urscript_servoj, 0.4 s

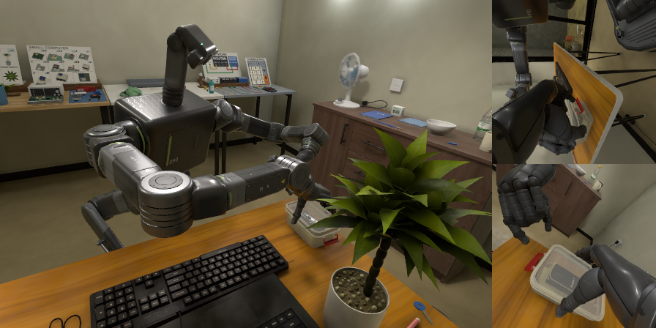R joints 105 17 -92 89 86 -45 11, 548 108 63, 0 13 -99, 44 89 12, 96, tips 15 -15 122, 21 106 124, 3 101 126, -12 102 122, -28 94 107. L joints 48 63 -26 113 116 -73 -111, 467 204 68, 54 -45 -71, 64 77 0, 35, tips 15 -13 124, 15 -82 126, 6 -44 74, -10 -40 66, -21 -39 60. Torso joints 129. Base. Camera 738 -559 535, -49 75 -43, 82 57 6
servoj([1.8347, 0.2960, -1.6039, 1.5524, 1.5032, -0.7773, 0.1977]) # right
rq_move(0) # right
set_thumb([0.015, -0.015, 0.122]) # right
set_index([0.021, 0.106, 0.124]) # right
set_middle([0.003, 0.101, 0.126]) # right
set_ring([-0.012, 0.102, 0.122]) # right
set_little([-0.028, 0.094, 0.107]) # right
servoj([0.8402, 1.0924, -0.4483, 1.9746, 2.0221, -1.2691, -1.9336]) # left
rq_move(162) # left
set_thumb([0.015, -0.013, 0.124]) # left
set_index([0.015, -0.082, 0.126]) # left
set_middle([0.006, -0.044, 0.074]) # left
set_ring([-0.010, -0.040, 0.066]) # left
set_little([-0.021, -0.039, 0.060]) # left
set_torso([0.129])
set_base([0.000, 0.000, 0.0000])

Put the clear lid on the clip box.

servoj([1.8210, 0.2722, -1.5961, 1.4986, 1.5637, -0.8156, 0.1521]) # right
rq_move(19) # right
set_thumb([0.014, 0.004, 0.127]) # right
set_index([0.020, 0.100, 0.126]) # right
set_middle([0.005, 0.087, 0.126]) # right
set_ring([-0.012, 0.100, 0.123]) # right
set_little([-0.028, 0.093, 0.108]) # right
rq_move(155) # left
set_thumb([0.016, -0.010, 0.124]) # left
set_index([0.015, -0.083, 0.126]) # left
set_middle([0.006, -0.044, 0.075]) # left
set_base([0.000, 0.000, -0.0001])
